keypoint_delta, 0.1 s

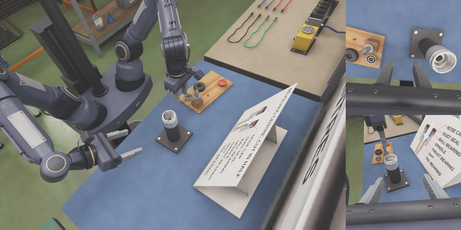R -217 588 347, 71 45 54, 60 0 -80, 80. L -56 642 574, -1 100 -1, -61 -1 -79, 38. Base. Camera 832, -11 79 60, 99 14 0

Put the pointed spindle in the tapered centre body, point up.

R500500500 L532518544503499506495499497 B500500500
